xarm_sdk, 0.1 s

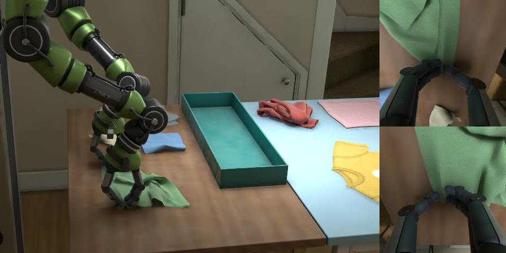R 228 -225 17, 0 0 -100, 99 12 0, 10, tips 0 -15 146, 12 12 146, -12 13 146. L 206 2 18, 0 0 -100, -100 9 0, 7, tips 0 12 145, 12 -12 147, -12 -12 147. Base. Camera 128 -1543 788, 18 90 -39, 98 -18 4
right.set_servo_cartesian([228.0, -224.7, 17.1, 179.8, -0.1, 96.6])
right.set_gripper_position(70)
right.move_thumb(0.0, -14.7, 145.7)
right.move_index(11.5, 12.3, 146.5)
right.move_middle(-11.5, 13.4, 146.1)
left.set_servo_cartesian([206.3, 1.7, 17.5, -179.8, -0.3, -95.0])
left.set_gripper_position(44)
left.move_thumb(0.0, 11.8, 145.3)
left.move_index(11.5, -11.7, 146.7)
left.move_middle(-11.5, -12.0, 146.7)
base.move(0.0, 0.0, 0.0)

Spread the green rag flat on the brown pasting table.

right.set_servo_cartesian([228.2, -224.8, 15.1, 179.7, -0.1, 96.6])
right.set_gripper_position(11)
right.move_thumb(0.0, -9.7, 145.7)
right.move_index(11.5, 7.2, 146.5)
right.move_middle(-11.5, 9.4, 146.1)
left.set_servo_cartesian([206.7, 2.3, 14.7, -179.5, -0.2, -94.9])
left.set_gripper_position(3)
left.move_thumb(0.0, 7.3, 145.3)
left.move_index(11.5, -6.7, 146.8)
left.move_middle(-11.5, -6.9, 146.7)
